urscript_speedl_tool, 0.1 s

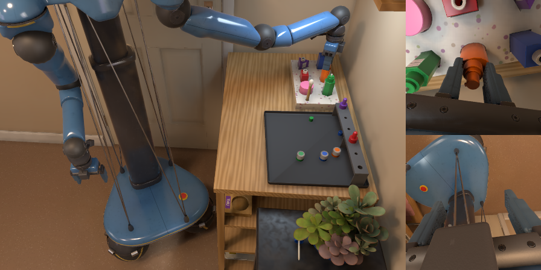R -493 1096 822, -3 99 14, -100 -2 -6, 94. L 497 887 1242, 1 100 0, 48 0 88, 33. Base. Camera 1821, -3 72 69, 100 5 0

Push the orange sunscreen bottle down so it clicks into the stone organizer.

speedl(in_tool([0.000, 0.000, 0.000, 0.00, 0.00, 0.00]), a=5) # right
rq_move(0) # right
speedl(in_tool([0.000, 0.000, -0.049, 0.00, 0.00, 0.00]), a=5) # left
rq_move(165) # left
set_base([0.000, 0.000, 0.00])
